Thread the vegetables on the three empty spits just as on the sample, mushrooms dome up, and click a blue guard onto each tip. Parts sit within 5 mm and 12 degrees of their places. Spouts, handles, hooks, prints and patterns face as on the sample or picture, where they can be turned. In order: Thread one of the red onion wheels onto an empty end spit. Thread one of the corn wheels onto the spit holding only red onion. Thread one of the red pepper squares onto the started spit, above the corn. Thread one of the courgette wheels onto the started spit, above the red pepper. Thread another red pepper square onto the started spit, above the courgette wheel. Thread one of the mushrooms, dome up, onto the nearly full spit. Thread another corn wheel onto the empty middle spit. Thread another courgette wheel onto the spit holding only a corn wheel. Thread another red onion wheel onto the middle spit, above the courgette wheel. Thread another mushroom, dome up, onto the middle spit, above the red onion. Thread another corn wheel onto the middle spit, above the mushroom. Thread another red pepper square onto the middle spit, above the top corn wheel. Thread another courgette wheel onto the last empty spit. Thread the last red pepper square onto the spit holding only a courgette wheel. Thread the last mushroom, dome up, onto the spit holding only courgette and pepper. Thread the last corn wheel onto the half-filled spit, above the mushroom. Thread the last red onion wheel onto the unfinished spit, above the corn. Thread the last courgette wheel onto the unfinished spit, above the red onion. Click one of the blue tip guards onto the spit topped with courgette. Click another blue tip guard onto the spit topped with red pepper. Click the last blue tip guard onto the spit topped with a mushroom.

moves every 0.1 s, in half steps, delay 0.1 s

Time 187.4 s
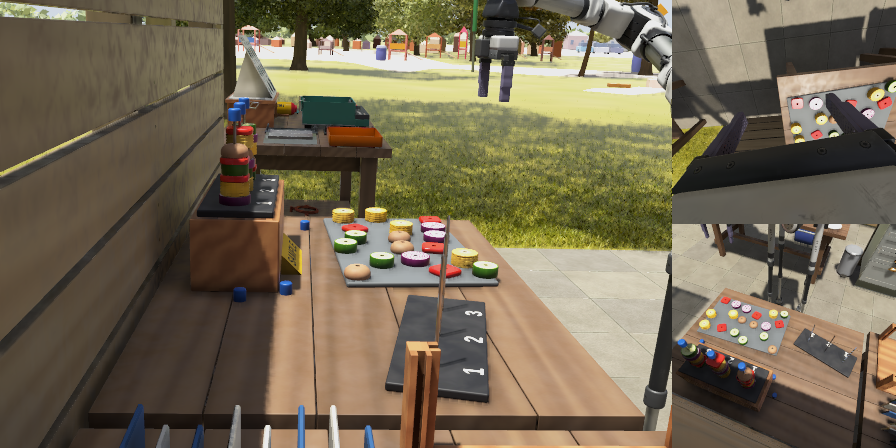C515 R589534631500600500517500402110e675494655

hold
B499502501
B498508505
B495516511
B493524516
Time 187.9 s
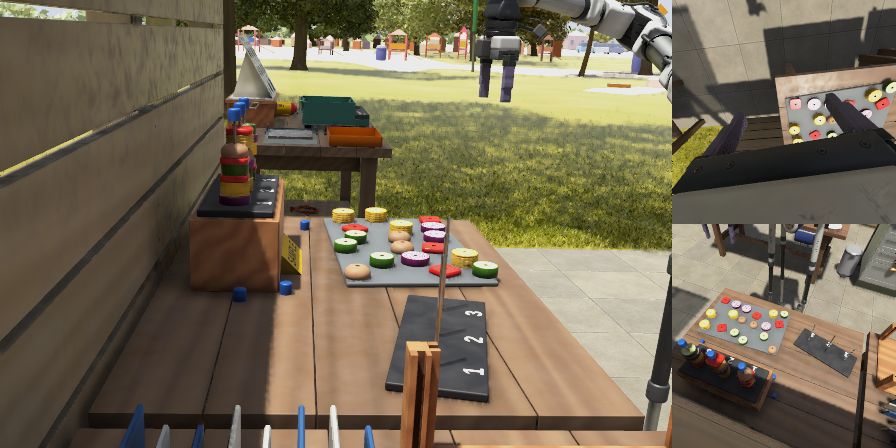C515 R590534626500600500519500402110e675494652

B491530519
B489534522
B488537525
B488539526
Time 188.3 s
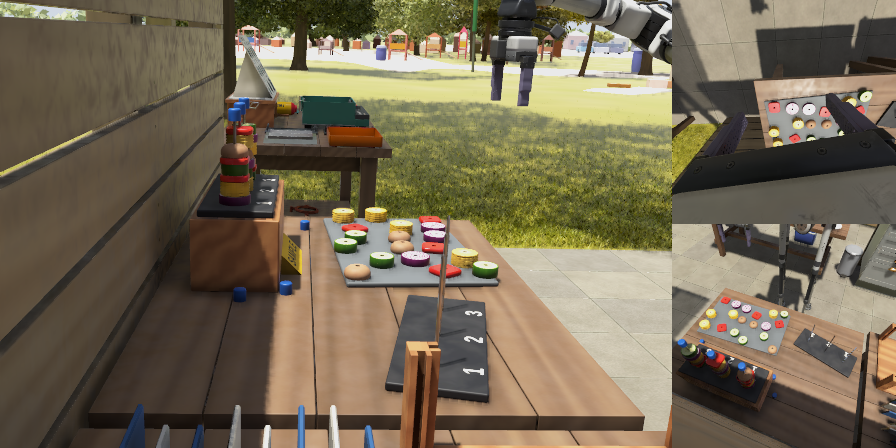C515 R594534603500600500525500403110e677494635

B488539525
B488536524
B490532522
B492527518
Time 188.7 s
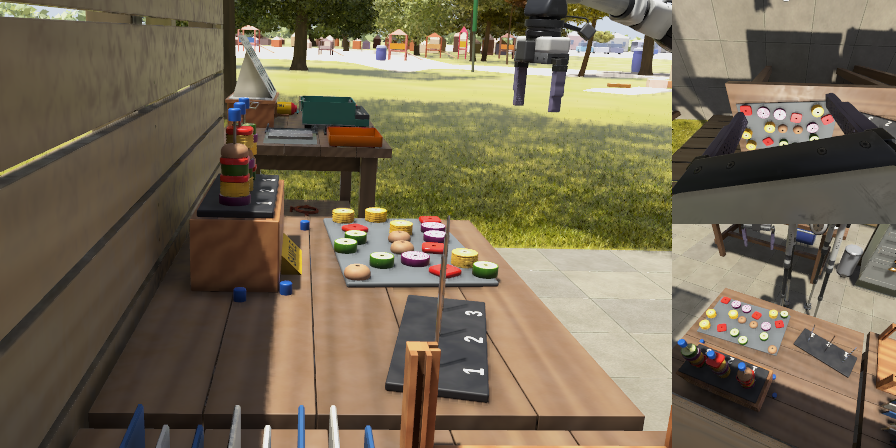C515 R601534578500600500532500405110e681494616

B494520514
B496513509
hold
hold
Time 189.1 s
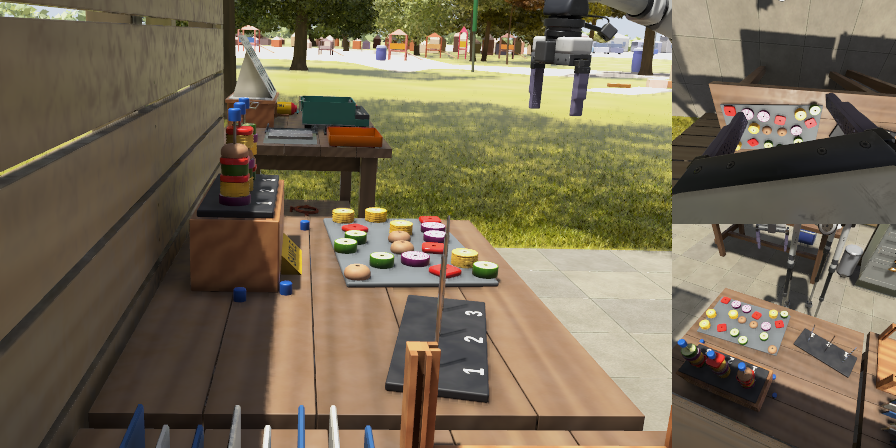C515 R604534568500600500535500406110e683494608

hold
B500501500
R496500500501500503500
R488502501502502505500
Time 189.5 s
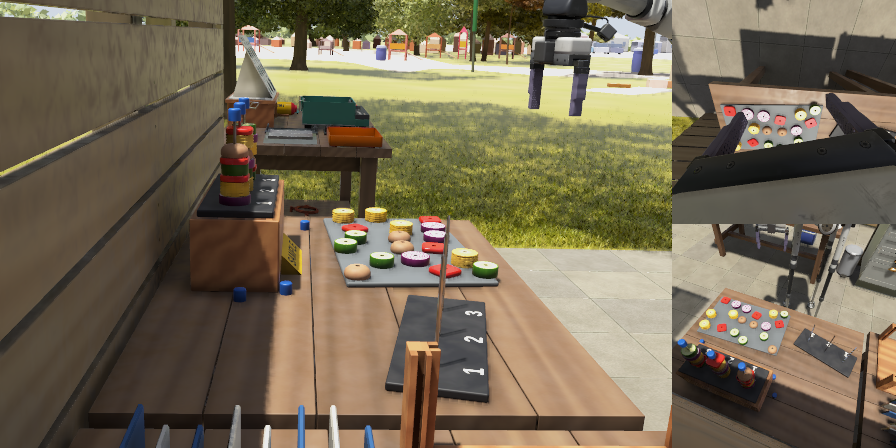C515 R603534569499600500535501406110e683495608

R480506506503502508500
R472508509503504512500
R464508510504504515500
R455508512507504519500
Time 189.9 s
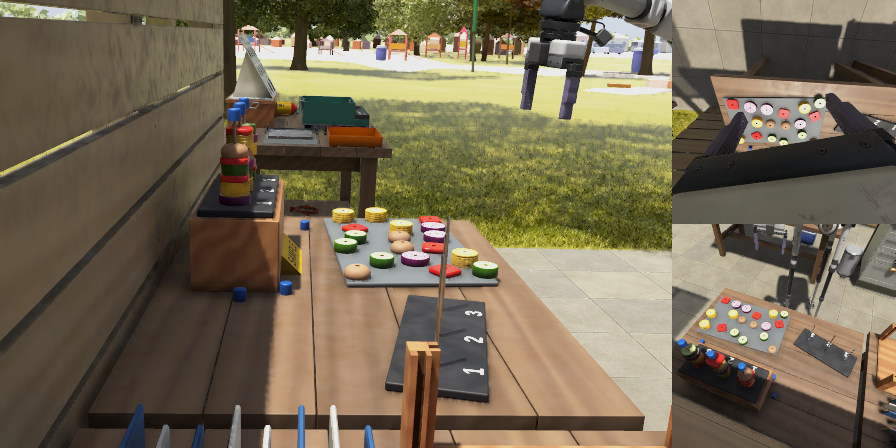C515 R598535570491600503532505405110e682496609

R447508514507506523500
R439506517507506528500
R431502518508504530500
R427500518509504533500
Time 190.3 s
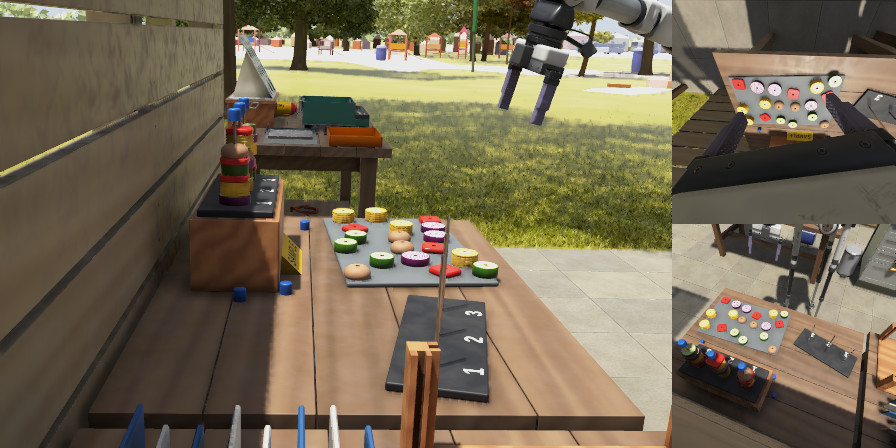C515 R585536574473596508526516405110e680499609

R421496518511504538500
R414490517511502543500
R412484513511498543500e489518504
R411478511512496545500e488520503
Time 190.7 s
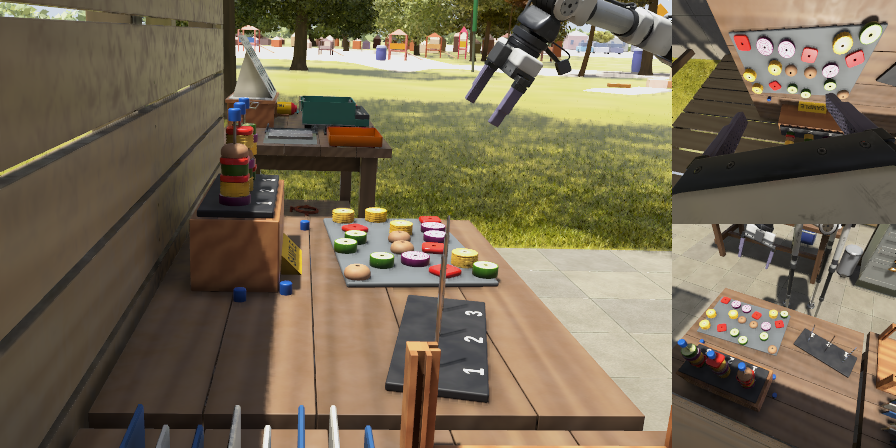C515 R567535577447583515519529406110e677503610

R411470506512494548500e488522503
R412462498512490550500e486524502
R415456488513486551500e485530504
R421452475513482551500e483532503
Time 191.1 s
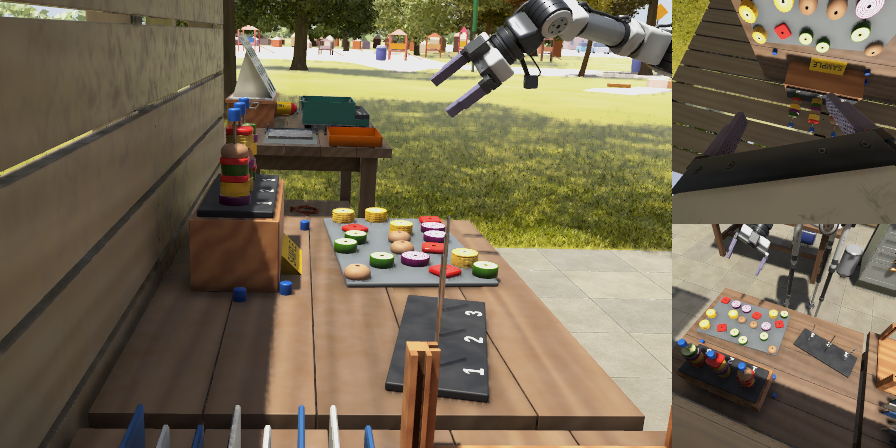C515 R548527577420558517512543410110e674508610

R429448464515476552500e482530500
R439446451515472552500e484534501
R451448436518468551500e482534500
R463454420520464547500e482536500
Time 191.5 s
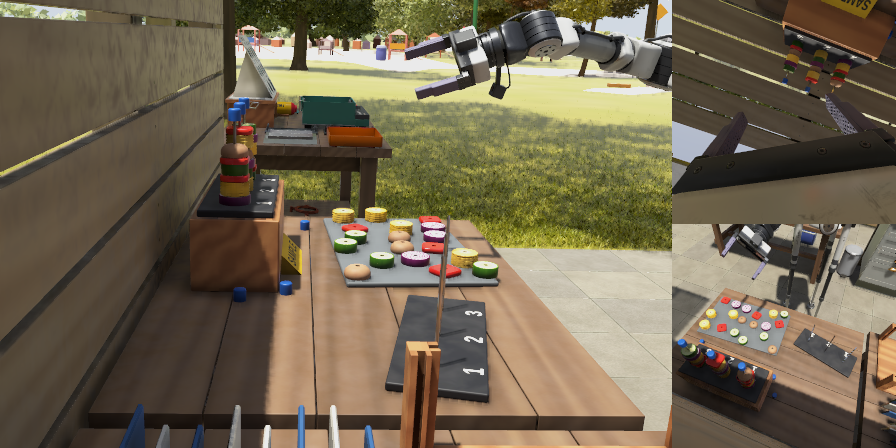C515 R535516567403524504511557418110e670514610

R475462408521460543500e478534496
R490472396523456540500e481538498
R503484386527452537500e478534494
R518498380528450533500e478536494
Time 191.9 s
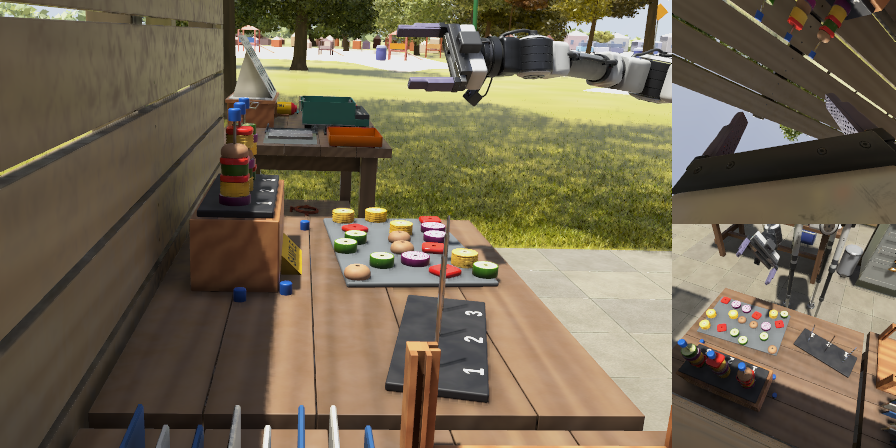C515 R532510545404496474515573434110e665521609

R528516376533450529500e480536495
R539532377537450524500e476532491
R548552381540448519500
R553568388542450514500
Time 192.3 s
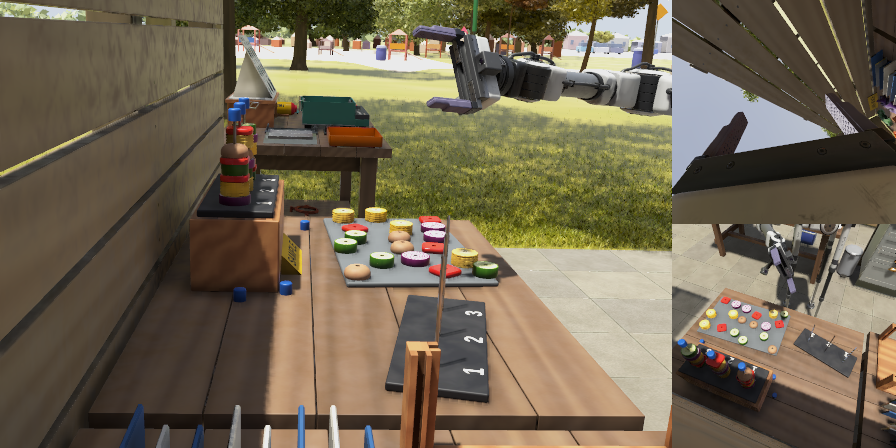C515 R540517519421492439520590462110e660527608

R556580401546452511500
R558594417550456506500e478496490
R553606436554462504500
R546614455557466501500e478506490
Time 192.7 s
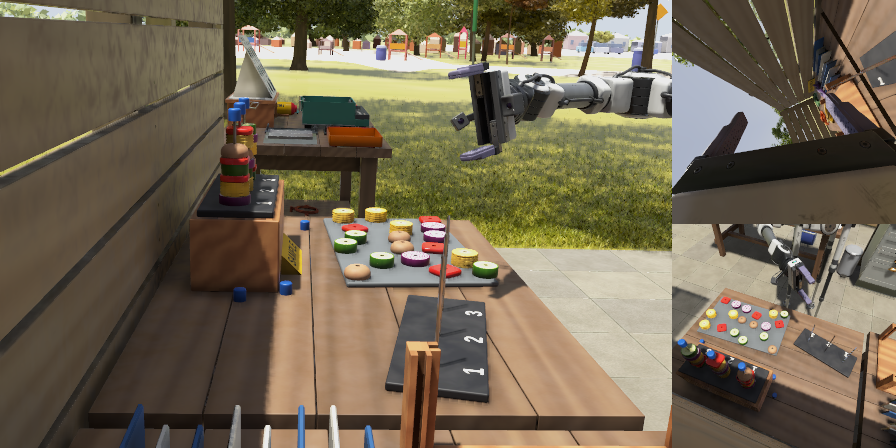C515 R552536501445515418521598504110e656526605

R540614477560472500500
R528614498561478498500
R518606518560484500500e481508489
R508596535560490500500
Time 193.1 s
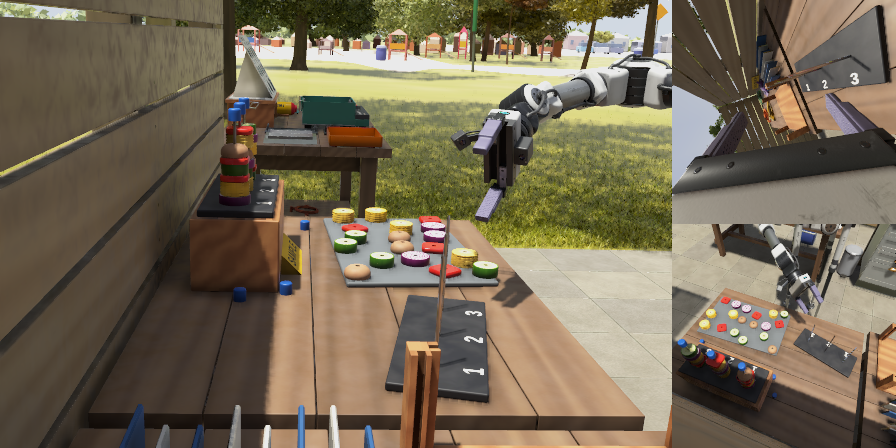C515 R559560499459550424516586548110e652524603

R495586553560498500500
R488566563561502502500e485506490
R482554569557506505500e489578499
R472542577552512507500e490550497
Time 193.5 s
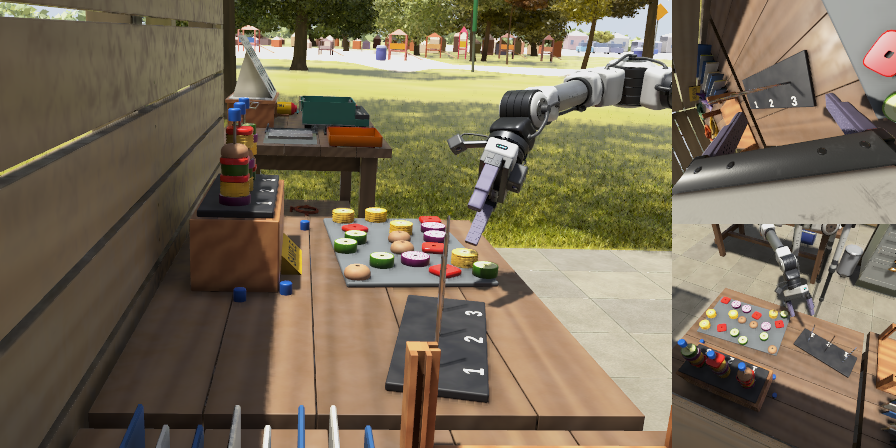C515 R557576511458577452516558580110e649527601

R472526577549514508500e488494492
R473512576547516509500e488488492
R469502574543516512500e490488493
R469494569539516512500e490488493
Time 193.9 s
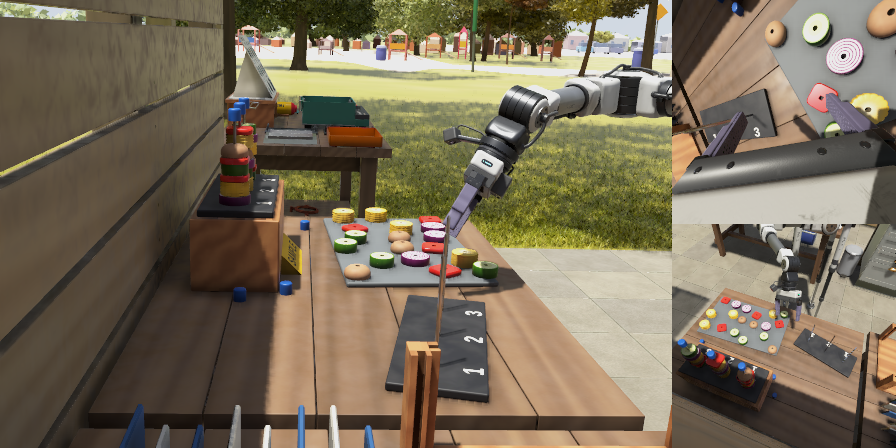C515 R551579528448584485522530593110e646526599

R473486565534516512500e492488494
R477480558532516513500e492492494
R478480551527514513500e494492495
R479478543523512513500e494492495
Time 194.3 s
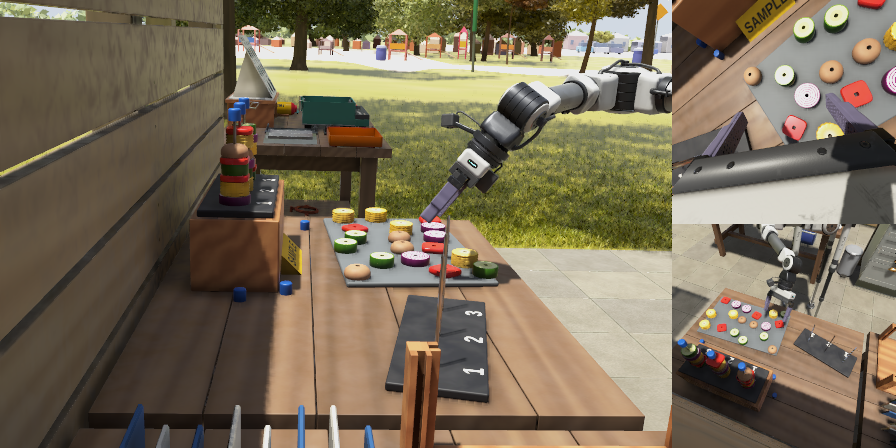C515 R545576540440580511531511595110e645524598

R485476537519512511500e494494495
R488478530515510510500
R491484524514508509500
R494488517510506507500
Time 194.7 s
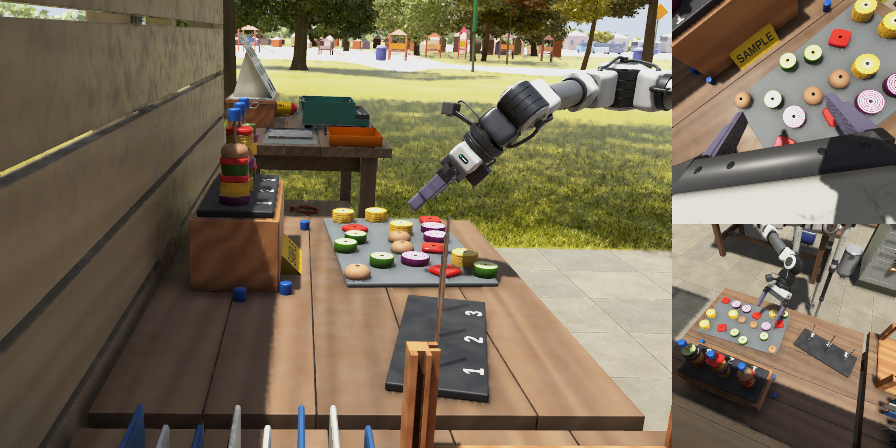C515 R542571547436573525537502593110e644522597

R496492509505504504500
R497494505
R499498502502500501500
hold
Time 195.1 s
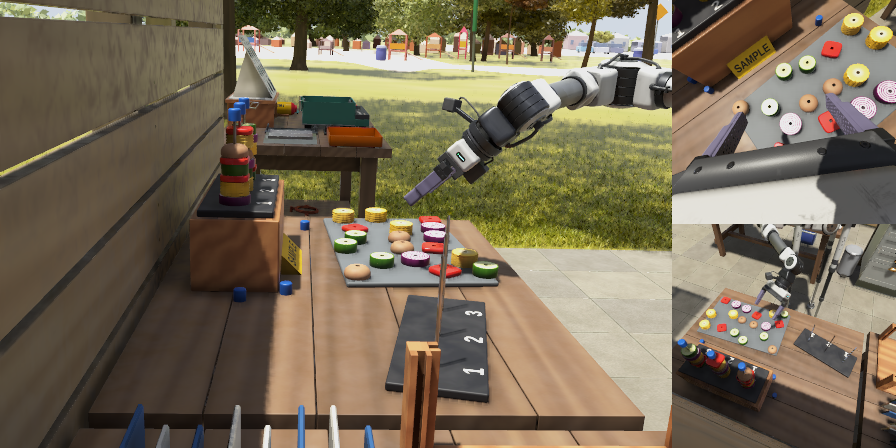C515 R542570549435571527539500592110e644521597

hold
hold
R500506500e500512500
R500518500e500526500
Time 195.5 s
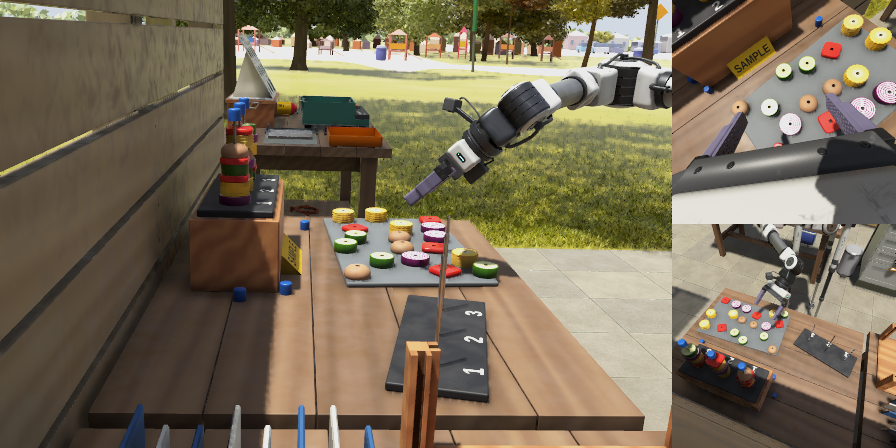C515 R542570549435570528539500592110e644522597

R500534500e500538500
R500544500e500544500
R500548500e500548500
R500544500e500544500
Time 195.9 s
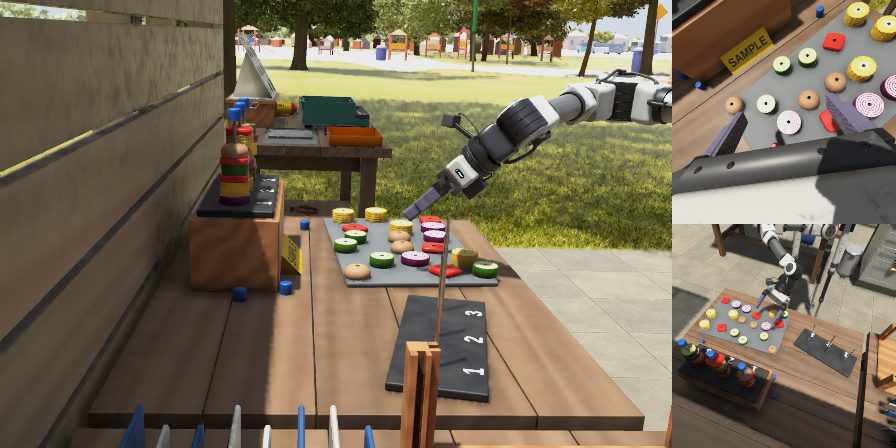C515 R542579549435571528539500592110e644531597

R500530500e500532500
R500512500
hold
hold
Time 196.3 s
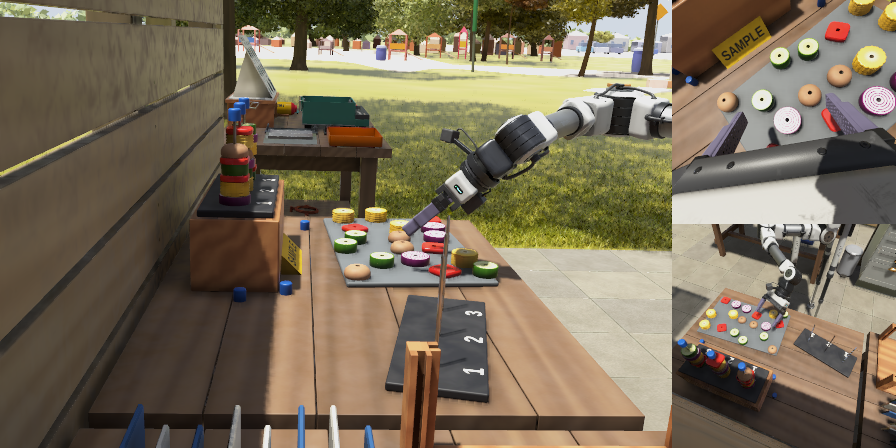C515 R542583549435570528539500592110e644535597

hold
hold
R500508500500500500460
R500514500500500500460
R500522500498500499460
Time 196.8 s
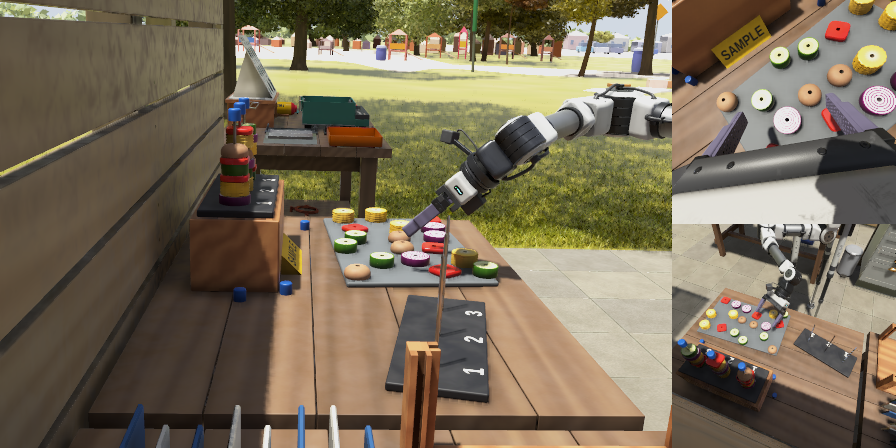C515 R542585549435571528539500592110e644536597

R500526500
R500522500
R500512500
R500504500
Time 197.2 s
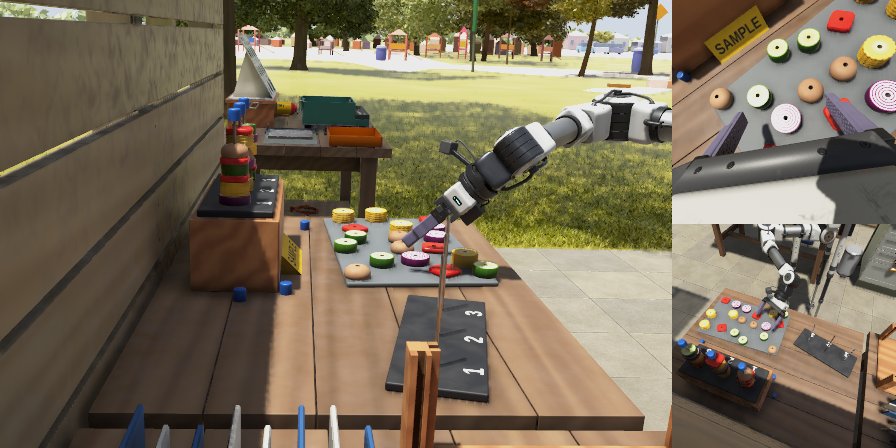C515 R542589549435571527539500592110e643538597

hold
R500500500500500500469
hold
hold
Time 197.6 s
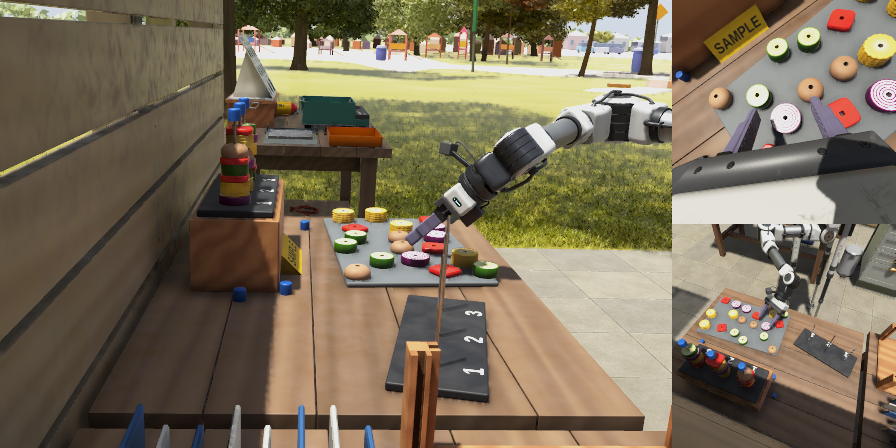C515 R542589549435571527539500592069e643538597

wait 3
R498502499
R495504496
R495508493
R496510494
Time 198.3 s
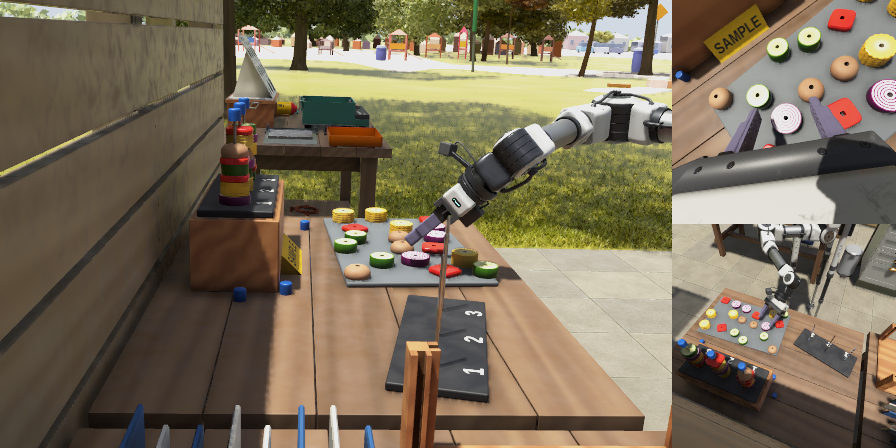C515 R541589548435571527539500592068e643539597

R496510498
R498510499
R500512500
R500512500
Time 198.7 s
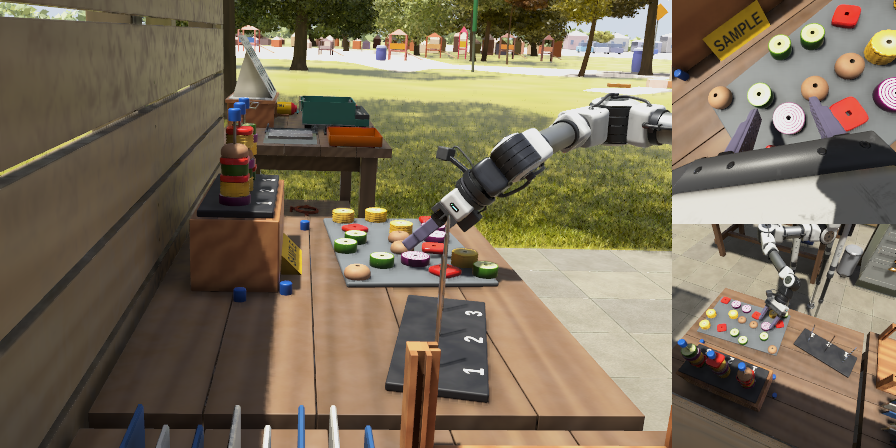C515 R540592547435571527539500592068e642540596

R500512500
R500512500
R500510500
R499510502
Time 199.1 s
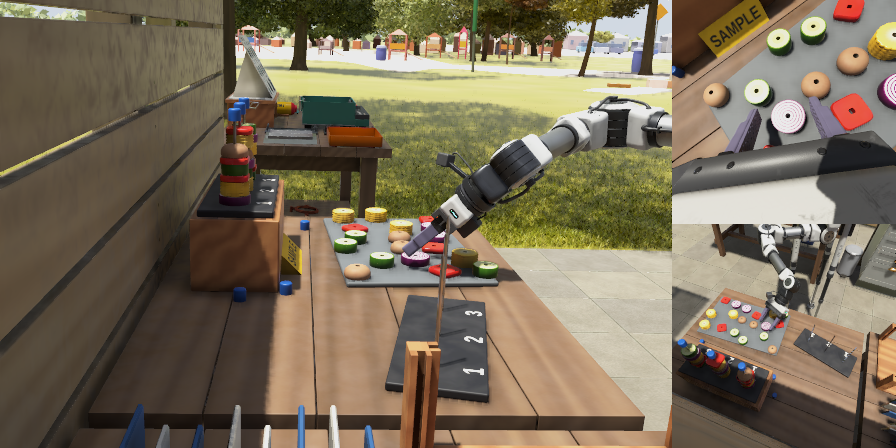C515 R541594547435571527539500592068e642542596

R500512500
R502512501
R500512500
R500512500
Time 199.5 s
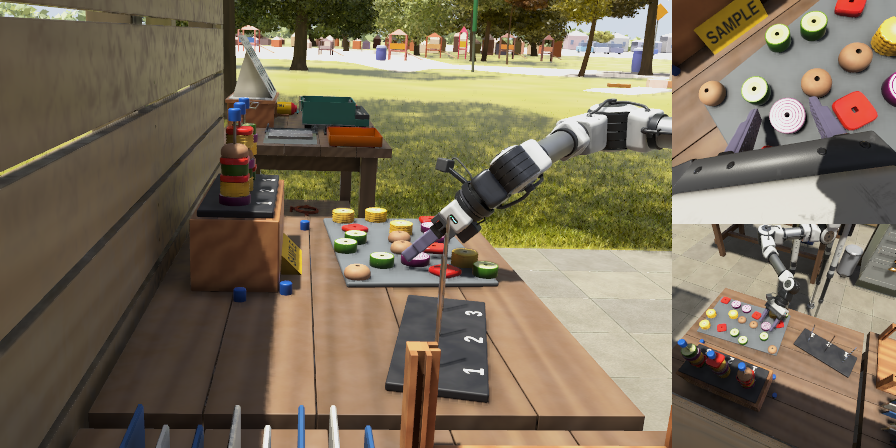C515 R541596548435571527539500592068e642543596

R500512500
R500510500
R500510500
R500512500
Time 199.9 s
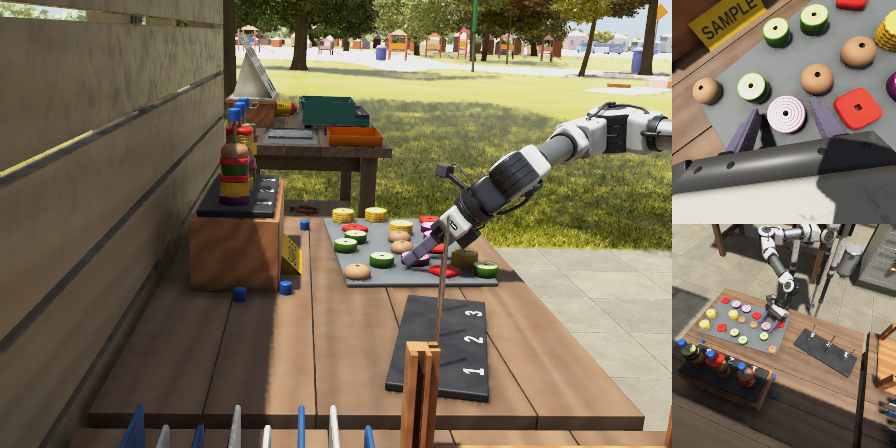C515 R541599548435571527539500592068e642544596

R500512500
R500500500
hold
hold
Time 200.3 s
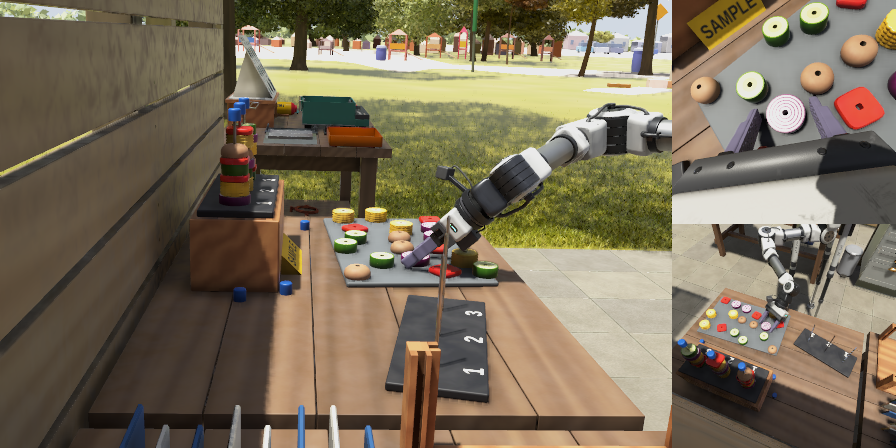C515 R541599548435571527539500592068e642544596

hold
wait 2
R500498500500500500475
R500496500
hold
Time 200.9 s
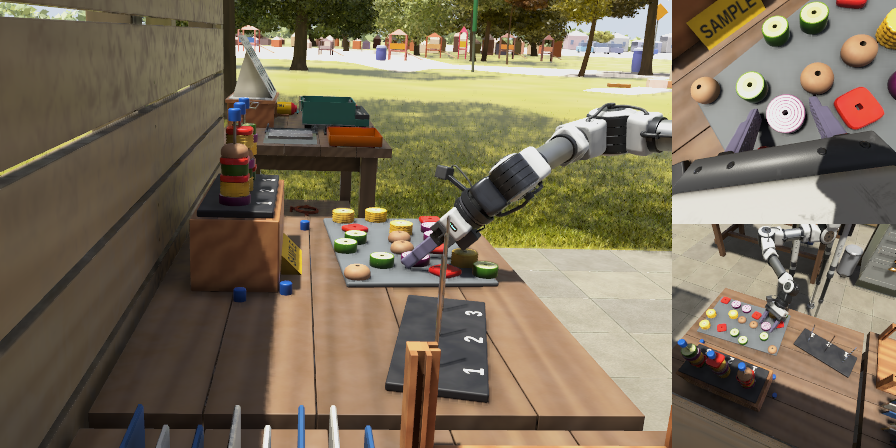C515 R541599548435571527539500592068e642544596

R500498500
hold
hold
hold
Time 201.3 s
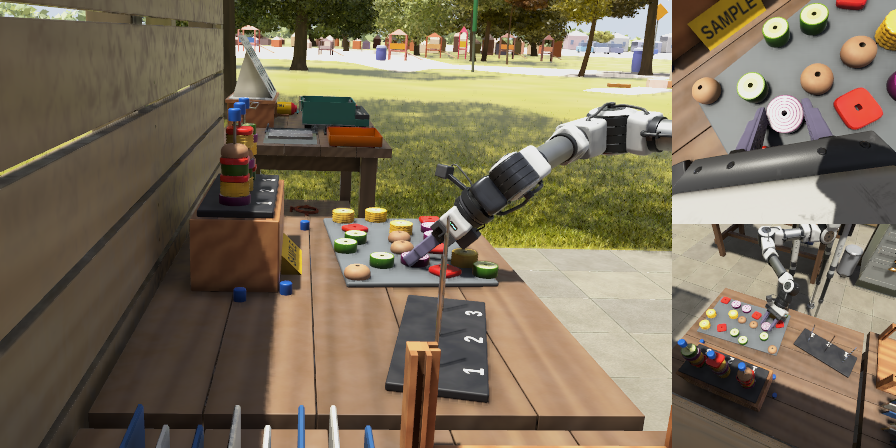C515 R541599548435571527539500592047e642544596

hold
hold
R500500500500500500496
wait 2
R500488500
R501474498
R503462495
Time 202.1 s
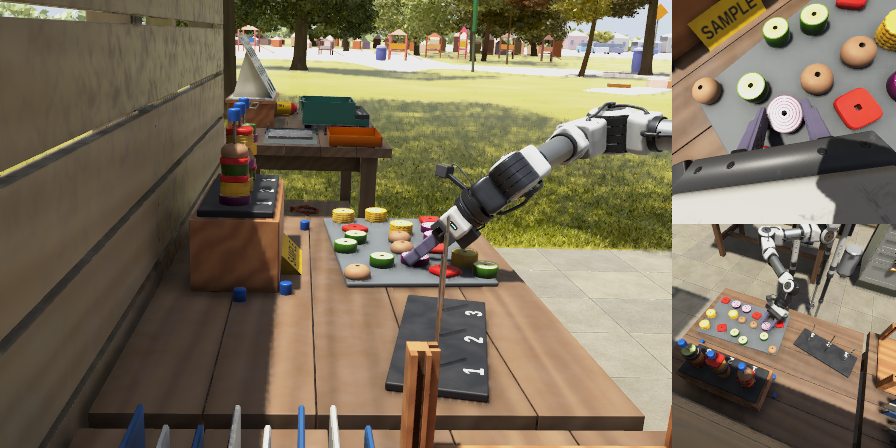C515 R541597547435571527539500592046e642543596

R503458490503500499500
R508458475
R514458458500498500500
R520458439500496500500
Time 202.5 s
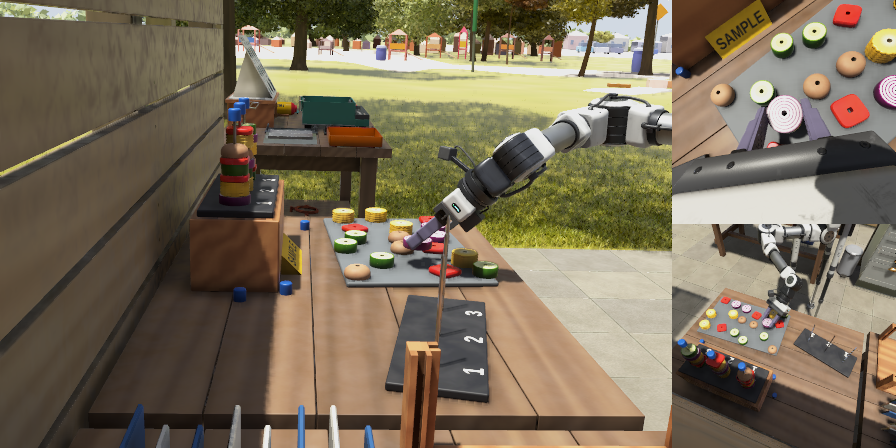C515 R542588544435571528539499592046e640538595

R525456425500496500500
R529458412500494500500
R530460404500494500500e464470460
R533462398500492500500
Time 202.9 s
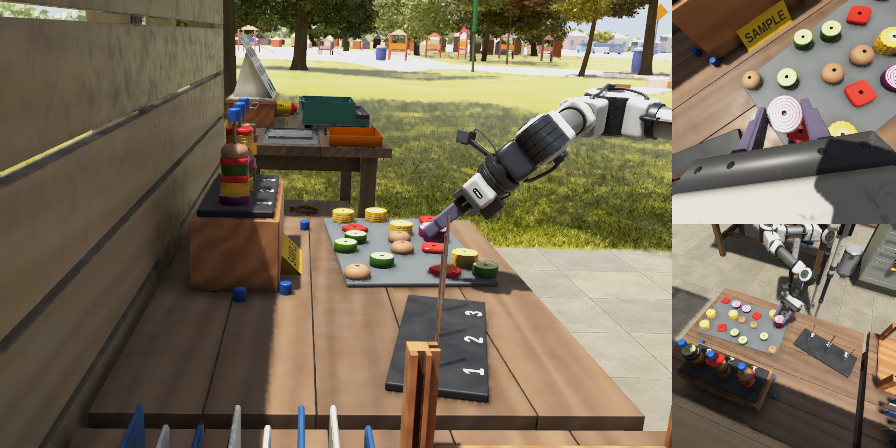C515 R548579527434571525535500594046e634533588

R534464397500492500500
R535468399500492500500
R533468398500492500500
R534470397500492500500
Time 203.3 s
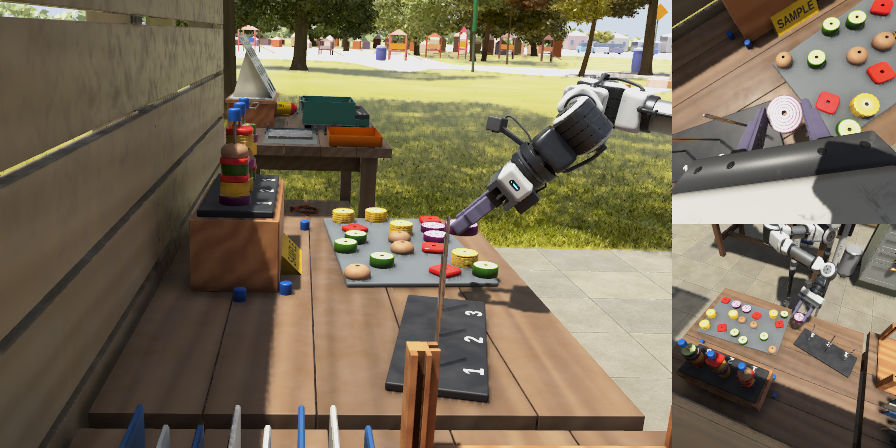C515 R555572505433571521529499596046e625529576

R532468396500492500500
R531470397500492500500
R528472400500492500500
R522472404500494500500
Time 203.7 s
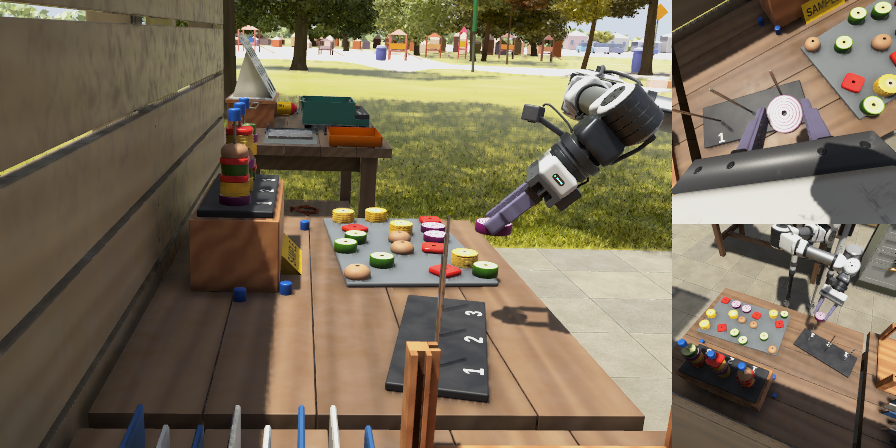C515 R562565483431571517524499597046e617525560

R514472409500494500500
R506476418
R499480428500496500500
R488482441
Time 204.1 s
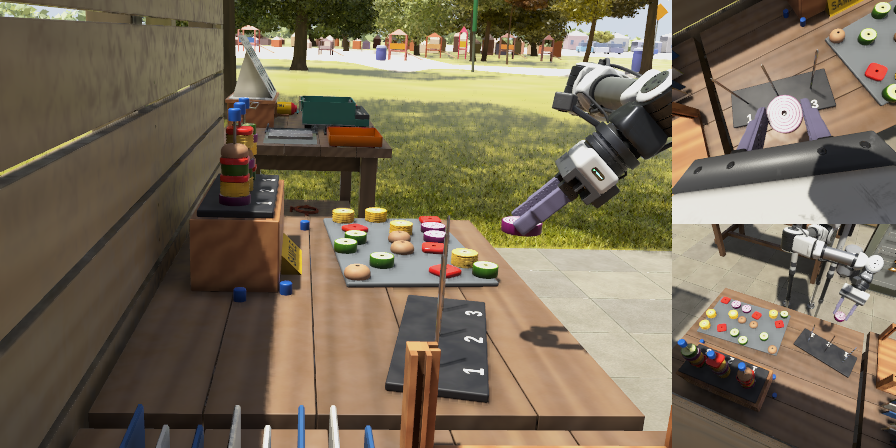C515 R565560464431571515521499598046e612522545

R480484455
R471488468497498501500
R465492481
R464494492
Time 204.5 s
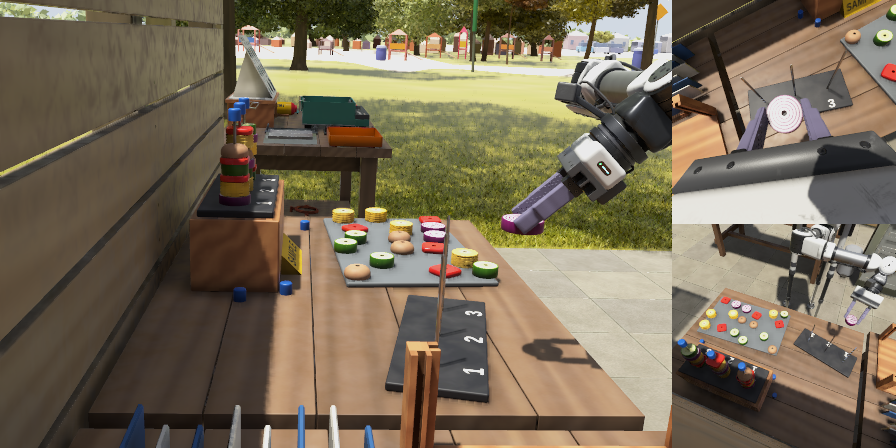C515 R560557455431571514519500598046e611521537

R468498498
R478500500
R488500501
hold
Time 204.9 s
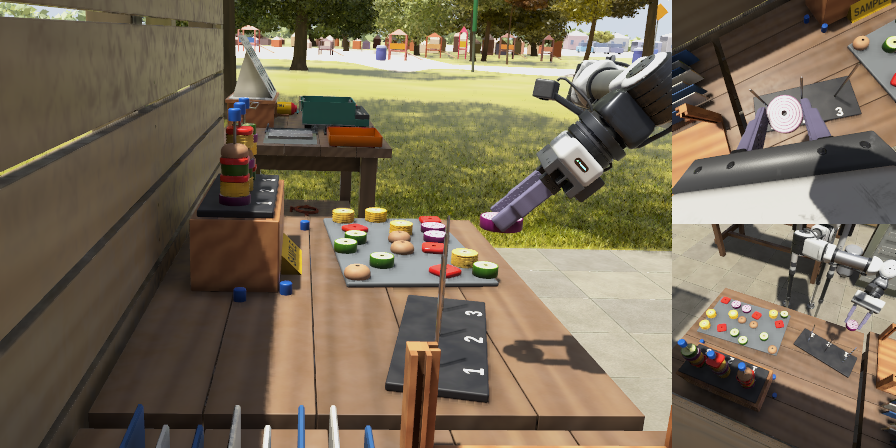C515 R554556455431571513519500598046e611522536

hold
hold
R493500497
R483498490
R465498476
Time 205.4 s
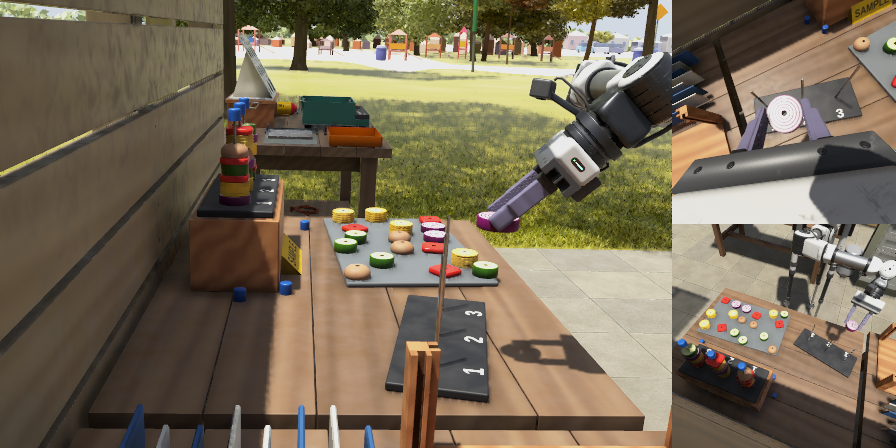C515 R553556455431571513519500598046e611522535

R449498467
R438500462502498501500
R437500461
R448504469
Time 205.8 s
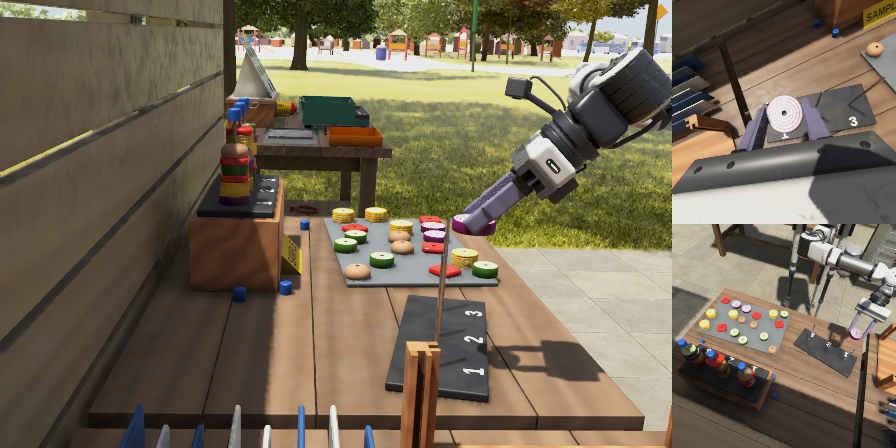C515 R542556447431571514518499598046e610523524

R466508477
R482510487
R493510497
R498510499
